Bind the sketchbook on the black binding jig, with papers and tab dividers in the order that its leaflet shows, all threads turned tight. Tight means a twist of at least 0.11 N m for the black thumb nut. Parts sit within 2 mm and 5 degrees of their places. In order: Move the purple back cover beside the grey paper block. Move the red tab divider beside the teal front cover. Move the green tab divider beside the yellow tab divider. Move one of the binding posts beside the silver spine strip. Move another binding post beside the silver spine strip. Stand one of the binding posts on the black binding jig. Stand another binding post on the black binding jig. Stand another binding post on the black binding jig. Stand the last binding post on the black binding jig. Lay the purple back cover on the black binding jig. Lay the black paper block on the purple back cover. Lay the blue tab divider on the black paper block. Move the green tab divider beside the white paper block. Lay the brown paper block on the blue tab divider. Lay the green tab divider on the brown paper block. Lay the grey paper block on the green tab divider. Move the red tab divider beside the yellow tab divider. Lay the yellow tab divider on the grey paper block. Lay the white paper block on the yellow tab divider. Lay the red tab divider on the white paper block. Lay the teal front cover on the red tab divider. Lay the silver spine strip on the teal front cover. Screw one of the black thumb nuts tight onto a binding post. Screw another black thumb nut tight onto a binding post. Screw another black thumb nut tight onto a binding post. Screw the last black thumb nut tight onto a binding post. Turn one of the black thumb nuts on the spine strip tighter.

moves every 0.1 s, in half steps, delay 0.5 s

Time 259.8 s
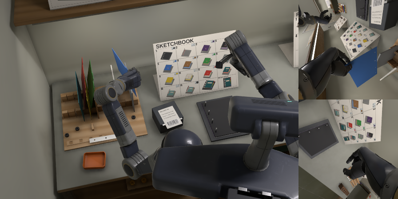C550 R595781513561575475472550582009t515530624i515564626m506544574r490540566l479539560e610752443 L474777511480542589402489483000t517455622i520444624m501448624r490460566l478461559e479808419

L603534478497498532500
L602538480495498534500
L600542479495498534500
L598544479496496536500
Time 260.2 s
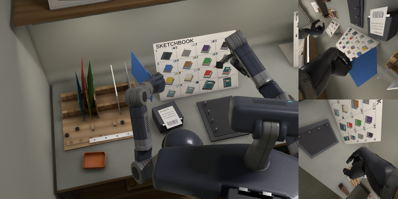C550 R595781514561575475472550582009t515530624i515564626m506544574r490540566l479539560e609752443 L497782507471540587406470483000t517455622i520444624m501449624r490460566l478461559e487813417

L598542479496496536500
L598544481496498536500
L598544481496498536500
L598544479496496536500
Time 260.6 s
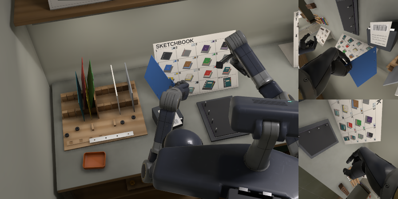C550 R595781513561575475472550582009t515530624i515564626m506544574r490540566l479539560e609752443 L519790503461534586416448482000t518455622i520444624m501449624r490460566l478461559e495816418

L598544479496496536500
L598544481494498536500
L598544481495498534500
L595542479497498532500
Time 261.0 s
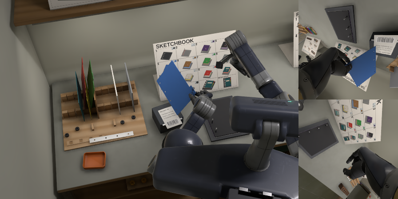C550 R595781513561575475472550582009t515530624i515564626m506544574r490540566l479539560e609752443 L540800499451524584434427483000t518455622i520444624m501449624r490460566l478461559e502814426

L588540480495498532500
L576534482496498528500
L563526484497500522500
L551522486497500518500
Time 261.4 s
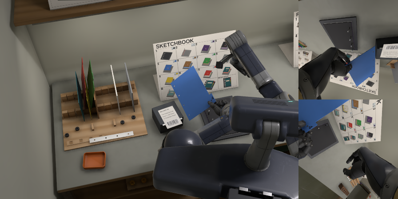C550 R595781514561575475472550582009t515530624i515564626m506544574r490540566l479539560e609752443 L562809495444512582457411484000t518455622i520444624m501449624r490460566l478461559e517808438

L543518487497500516500
L541516486497500516500
L540516488498500514500
L536514490498500512500
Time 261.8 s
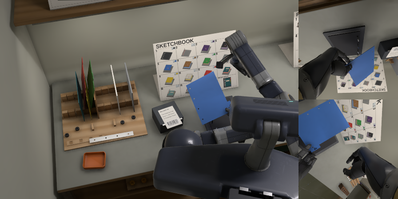C550 R595781513561575475472550582009t515530624i515564626m506544574r490540566l479539560e609752443 L580817491440501580479403485000t518455622i520443624m502449624r490460566l478461559e536802442

L528510490498500510500
L515504492
hold
hold
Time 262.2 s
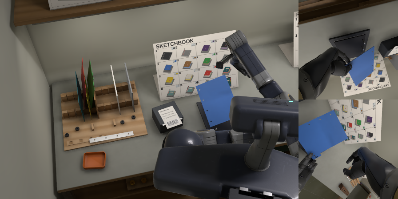C550 R595781513561575475472550582009t515530624i515564626m506544574r490540566l479539560e609752443 L590821488440494580492401487000t518455622i520443624m502449624r490460566l478461559e548798440

hold
hold
hold
hold
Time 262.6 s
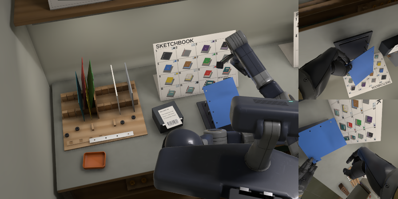C550 R595781513561575475472550582009t515530624i515564626m506544574r490540566l479539560e609752443 L595823487440491580498401488000t518455622i520443624m502449624r490460566l478461559e553796438

L498500500500500502500
L496500499
hold
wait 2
L500504498496500501500
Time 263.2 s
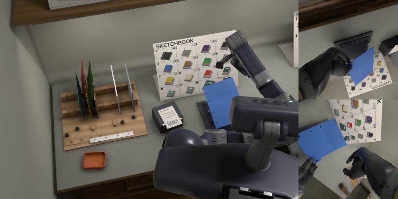C550 R595781513561575475472550582009t515530624i515564626m506544574r490540566l479539560e609752443 L595823487440492580497401488000t518455622i520443624m502449624r490460566l478461559e553796438

L500510498489500504500
L500516498483500505500
L502518498477500506500
L502520500474500508500
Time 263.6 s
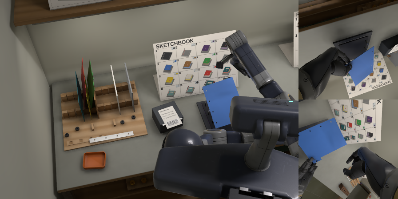C550 R595781513561575475472550582009t515530624i515564626m506544574r490540566l479539560e609752443 L594823487440491580498401488000t518455622i520443624m502449624r490460566l478461559e553796438

L502522500474500510500
L500522498474500510500
L502520498476500508500
L502516498481500505500
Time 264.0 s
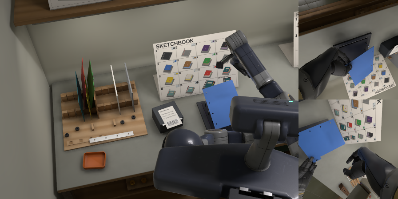C550 R595781513561575475472550582009t515530624i515564626m506544574r490540566l479539560e609752443 L595827487440499580502400501000t518455622i520443624m502449624r490460566l478461559e555795438

L500510500487500504500
L498506500493500503500
L498502498498500500500
hold
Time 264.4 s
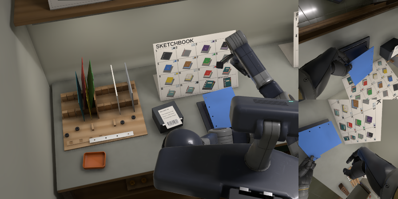C550 R595781513561575475472550582009t515530624i515564626m506544574r490540566l479539560e609752443 L595833488440510579510402520000t518455622i520443624m502449624r490460566l478461559e559792437

hold
hold
L498498498
hold
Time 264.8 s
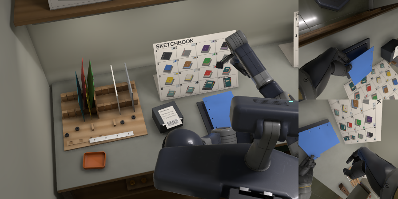C550 R595781513561575475472550582009t515530624i515564626m506544574r490540566l479539560e609752443 L596835488440514579512404526000t518455622i520443624m502450624r490460566l478461559e561790436

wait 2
L500500500502498500500
hold
L500500498
L498504498
L498506498
L498508498
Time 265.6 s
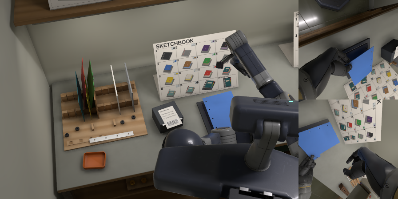C550 R595781513561575475472550582009t515530624i515564626m506544574r490540566l479539560e609752443 L596835488439514578511404526000t518455622i520443624m502450624r490460566l478461559e561790436

L498508498
L498506498
hold
hold
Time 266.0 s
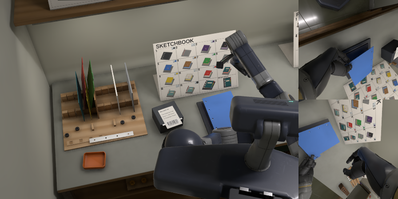C550 R595781513561575475472550582009t515530624i515564626m506544574r490540566l479539560e609752443 L596836488439513578511404525000t518455622i520443624m502450624r490460566l478461559e562790436

hold
hold
L498500498503500494500
L496504497504498486500
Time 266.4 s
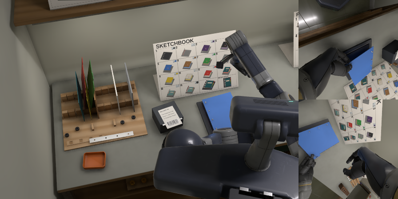C550 R595781513561575475472550582009t515530624i515564626m506544574r490540566l479539560e609752443 L596837488439513578511404525000t518455622i520443624m502450624r490460566l478461559e562790435

L492506497505498483500
L492506497505500483500
L496502497504500490500
hold
L500498498
hold
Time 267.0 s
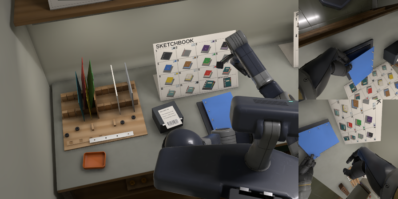C550 R595781513561575475472550582009t515530624i515564626m506544574r490540566l479539560e609752443 L595838488439516578504403524000t518455622i520443624m502450624r490460566l478461559e558793437

Lt502480490i500513495m500499500
Lt501493497i500504498
Lt500501500i500499500
Lt500503500i500498500m500500499
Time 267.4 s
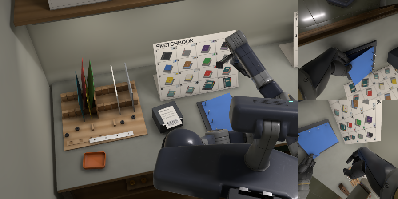C550 R595781513561575475472550582009t515530624i515564626m506544574r490540566l479539560e609752443 L595839488440518578498402522000t518455622i520444624m502449624r490460566l478461559e555795437

L500500500m499499500
L505500509500504500500
L513498518500510500500t499504500i500498500m501497500
L528498515500520500500t499504501m501497500
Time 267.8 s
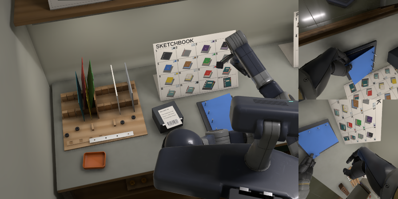C550 R595781513561575475472550582009t515530624i515564626m506544574r490540566l479539560e609752443 L595839488440518578498402522000t518455622i520442624m501447624r490460566l478461559e555795437

L540498504500524500500
L536498479500518500500
L523494455
L512480449
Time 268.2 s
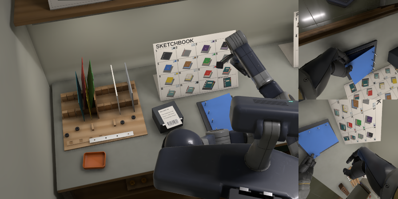C550 R595781513561575475472550582009t515530624i515564626m506544574r490540566l479539560e609752443 L596839489442518579499402522000t518458622i520441624m501446624r490460566l478461559e556794437

L507462459502500498500
L493440481503498496500t499502501i502500501m501498501e485496518
L475426502501496492500t499503501i502501501m502497501
L447436526503496482500t499503501i502502501m503497501
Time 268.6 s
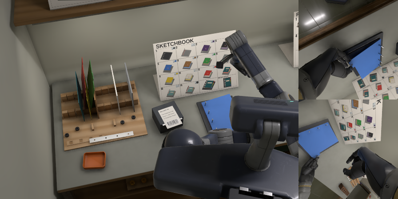C550 R595781514561575475472550582009t515530624i515564626m506544574r490540566l479539560e609752443 L604839488453518586502402522006t517462623i520439624m502444624r490460566l478461559e559794435

L422456542506494473500t499502500i502502500
L411470549507492467500t499502500i501501500m502499500
L409476548508490465500i501500500
L409478548507490467500
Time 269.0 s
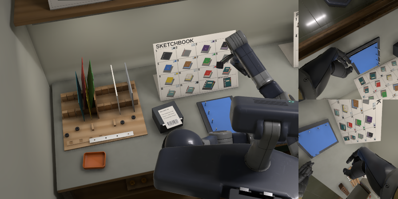C550 R595781513561575475472550582009t515530624i515564626m506544574r490540566l479539560e609752443 L604829481454519587500402521008t516463624i521438625m502443625r490460566l478461559e555794438

L411478549509492467500
L413478549509492467500
L411478549507492467500
L410478546507494467500
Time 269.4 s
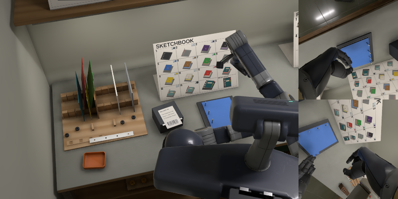C550 R595781514561575475472550582009t515530624i515564626m506544574r490540566l479539560e609752443 L588820491455526585477404517011t515466624i523440625m505440625r490460566l478461559e534802443

L406478542507494467500
L403478537507494471500
L402478531506494473500
L401478523506494475500
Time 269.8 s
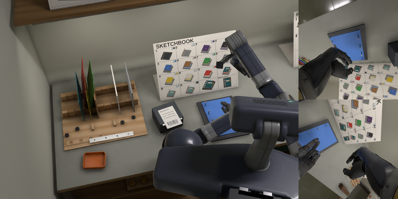C550 R595781513561575475472550582009t515530624i515564626m506544574r490540566l479539560e609752443 L568816502457533584452413510011t515467624i524440625m506440625r490460566l478461559e516809438

L398478516505494479500
L397478508505496483500
L396478502504496485500
L397480498502496486500
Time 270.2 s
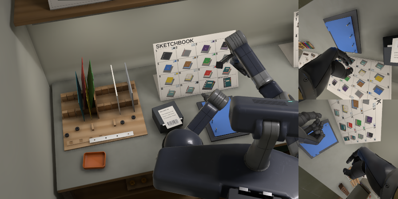C550 R595781513561575475472550582009t515530624i515564626m506544574r490540566l479539560e609752443 L547811512462539584432427504011t515467624i524440625m506440625r490460566l478461559e505814428

L397480498502498488500
L397478496502498488500
L397478496504496488500
L395480496504496486500
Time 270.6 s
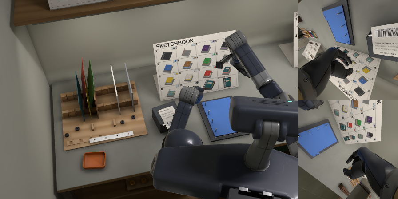C550 R595781514561575475472550582009t515530624i515564626m506544574r490540566l479539560e609752443 L525807515466542584421439498011t515467624i524440625m506440625r490460566l478461559e500816421

L395480496502496486500
L397478496502496488500
L397478496502498488500
L397478498502498486500
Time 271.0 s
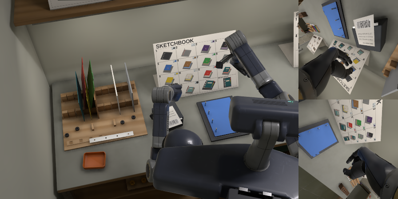C550 R595781514561575475472550582009t515530624i515564626m506544574r490540566l479539560e609752443 L501803515469544584415447496011t515467624i524440625m506440625r490460566l478461559e494815418

L397480496504496486500
L397480496504496488500e450466508
L397478496502496488500
L397478496502496486500
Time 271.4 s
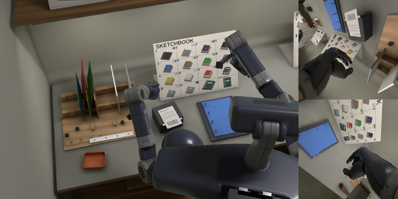C550 R595781514561575475472550582009t515530624i515564626m506544574r490540566l479539560e609752443 L478799515471545584410456493011t515467624i524440625m506440625r490460566l478461559e486812420

L397478496504498486500
L397478496504498488500
L403482499502496488500
L423498512502496490500
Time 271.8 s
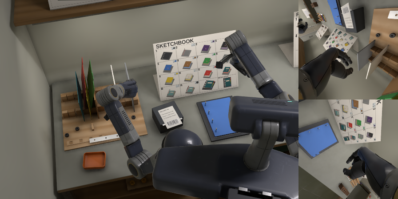C550 R595781514561575475472550582009t515530624i515564626m506544574r490540566l479539560e609752443 L455794515474546585407466490011t515467624i524440625m506440625r490460566l478461559e475804423

L449516526
L475524530
L492522525500498500500
L502512512
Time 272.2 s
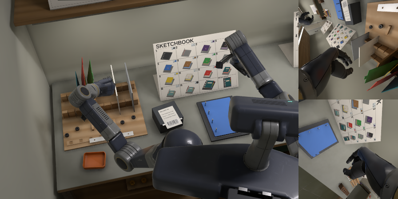C550 R595781514561575475472550582009t515530624i515564626m506544574r490540566l479539560e610752443 L432790515478547585404476488011t515467624i524440625m506440625r490460566l478461559e465792426

hold
hold
hold
L500498498
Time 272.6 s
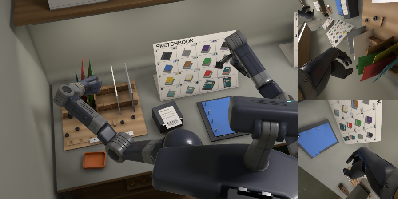C550 R595781514561575475472550582009t515530624i515564626m506544574r490540566l479539560e610752443 L422794520479547585403480487011t515467624i524440625m506440625r490460566l478461559e462785430

hold
hold
hold
hold
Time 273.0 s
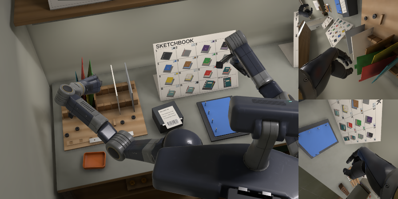C550 R595781513561575475472550582009t515530624i515564626m506544574r490540566l479539560e610752443 L422795521478547585403480486011t515467624i524440625m506440625r490460566l478461559e462786430

hold
L505496497
hold
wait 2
L509506497
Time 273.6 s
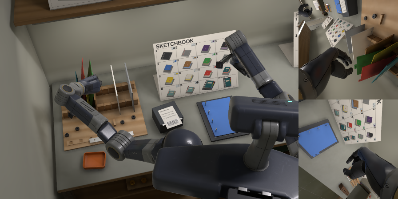C550 R595781514561575475472550582009t515530624i515564626m506544574r490540566l479539560e610752443 L422795522478547585403480486011t515467624i524440625m506440625r490460566l478461559e462785430

L514516498500502502500
L514528500
L512534500500500502500
L504538499500500502500
L498536498
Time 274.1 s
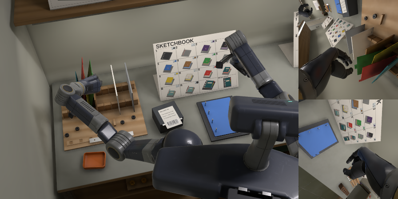C550 R595781514561575475472550582009t515530624i515564626m506544574r490540566l479539560e610752443 L422795522478547585403480486011t515467624i524440625m506440625r490460566l478461559e462786430

L495530495
L497522495
L499510496
hold
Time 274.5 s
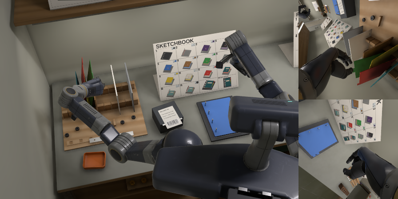C550 R595781514561575475472550582009t515530624i515564626m506544574r490540566l479539560e610752443 L425802522478548585403479487011t515467624i524440625m506440625r490460566l478461559e464790429

hold
Lt500492500i497507499m498508499
Lt502483496i497513495
Li498513495
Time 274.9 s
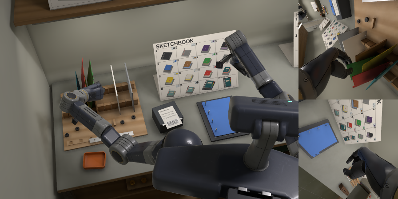C550 R595781514561575475472550582009t515530624i515564626m506544574r490540566l479539560e610752443 L423808522478548585403478487011t515467624i524440625m506440625r490460566l478461559e465791429

Lt503486495i499509496m500503499
Lt504479491i499512494m501504498
Lt504478490m501505496
Li499513494m501507496
Lm501508495
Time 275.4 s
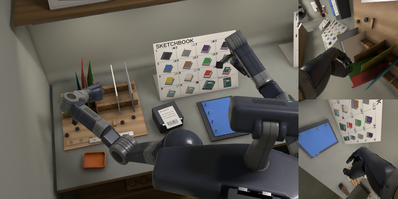C550 R595781514561575475472550582009t515530624i515564626m506544574r490540566l479539560e610752443 L423808522478548585403478487000t516459624i521447624m504446625r490460566l478461559e465790429

Lt503480491m500510495
Lm500511494
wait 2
L497484495503500494500
L491468494504500488500
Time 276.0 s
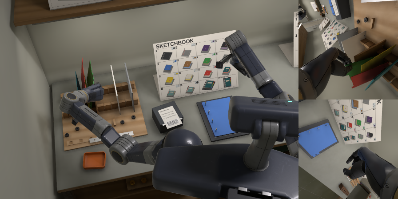C550 R595781514561575475472550582009t515530624i515564626m506544574r490540566l479539560e610752443 L423808522478548585403478487000t517458623i522447624m505446624r490460566l478461559e465790429

L487446494504500485500
L487428492505500483500
L489414492503500484500
L495404493502500488500
L499400492504500490500
L507406493504500490500
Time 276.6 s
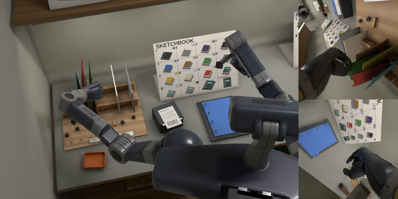C550 R595781514561575475472550582009t515530624i515564626m506544574r490540566l479539560e610752443 L422804521481547586402484487000t517458623i522447624m505447624r490460566l478461559e462786430

L541434498502500490500
L574468504501500492500e524544502
L586502508
L578526506502500498500
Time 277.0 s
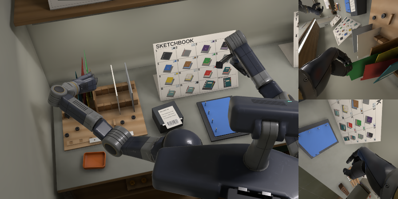C550 R595781514561575475472550582009t515530624i515564626m506544574r490540566l479539560e610752443 L420785520486547587401495487000t517458623i522447624m505447624r490460566l478461559e458777432

L554552505502502500500
L530568503502502502500
L518574501499500504500
L516572499499500504500
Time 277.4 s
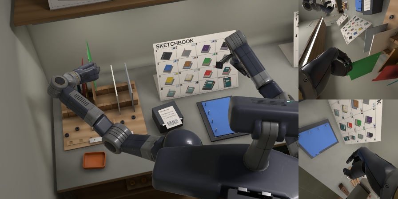C550 R595781514561575475472550582009t515530624i515564626m506544574r490540566l479539560e610752443 L430774521489547587401502486000t517458623i522447624m505447624r490460566l478461559e462783432

L512556498499500504500
L511536498
L506516499
hold
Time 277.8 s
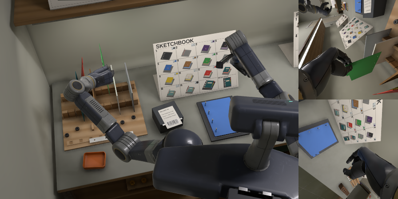C550 R595781514561575475472550582009t515530624i515564626m506544574r490540566l479539560e610752443 L440786522489547588401501487000t517458623i522447624m505447624r490460566l478461559e469794430

hold
hold
hold
L510506500499500506500
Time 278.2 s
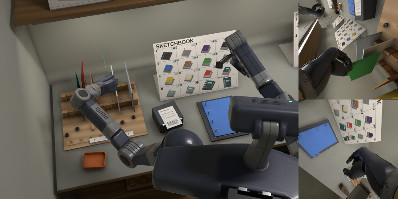C550 R595781514561575475472550582009t515530624i515564626m506544574r490540566l479539560e610752443 L443797523487547587401499486000t517458623i522447624m505447624r490460566l478461559e472799428

L518516501500502512500
L524524504499502516500
L524528504497500516500
L520526503498500514500
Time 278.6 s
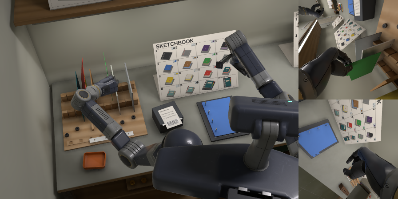C550 R595781514561575475472550582009t515530624i515564626m506544574r490540566l479539560e610752443 L442798523487547587401499486000t517458623i522447624m505447624r490460566l478461559e472798428

L516522501498502510500
L511518498
L504512499
L500504498
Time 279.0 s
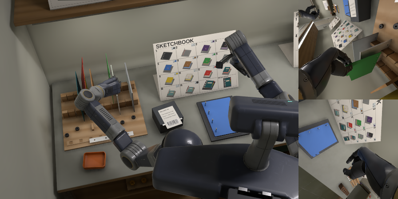C550 R595781514561575475472550582009t515530624i515564626m506544574r490540566l479539560e610752443 L446802524484547587401489487000t517458623i522447624m505447624r490460566l478461559e476802427

hold
hold
hold
Lt501489496i499507497m499500500
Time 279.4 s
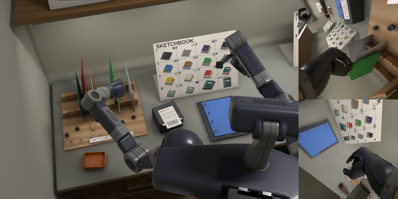C550 R595781514561575475472550582009t515530624i515564626m506544574r490540566l479539560e610752443 L449807524482547586402484488000t517458623i522447624m505447624r490460566l478461559e477804426

Lt501500500i500501500m500501500
Lt500501500i500498500m500499500
Lt500503500i500497500m500498500
L502500498i500497500m500497500
L503498496
L504494485t500503500m501498500
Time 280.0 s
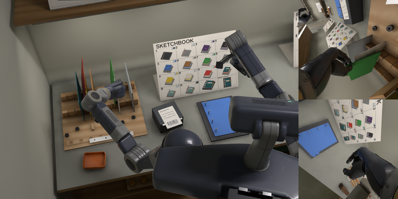C550 R595781514561575475472550582009t515530624i515564626m506544574r490540566l479539560e609752443 L448807524482547586402484488000t517458623i522447624m504447624r490460566l478461559e477804426

L507490471t499504501i501499501m501497501
L509486457i501498501
L504484450500498498500t499503501i501498501m501497501
L475486454501496492500t499502500
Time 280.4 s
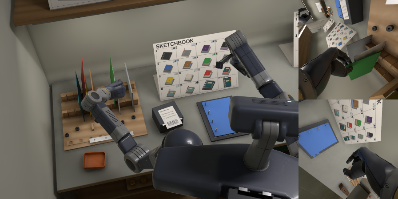C550 R595781514561575475472550582009t515530624i515564626m506544574r490540566l479539560e609752443 L448808524482547586402484488003t517461624i523443624m505444624r490460566l478461559e478804426

L443486465504492486500i500499500
L421488475504490485500i500499500
L416492483503490482500
L425496498502492486500
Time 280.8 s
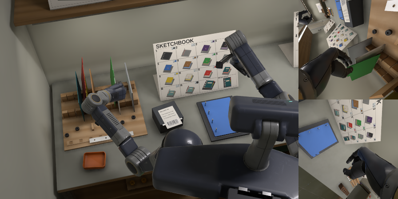C550 R595781514561575475472550582009t515530624i515564626m506544574r490540566l479539560e610752443 L449806517482547586402484488009t516465624i523442625m506441625r490460566l478461559e479807422

L439498513501496492500
L459500518500498498500
L475502514
L489502506
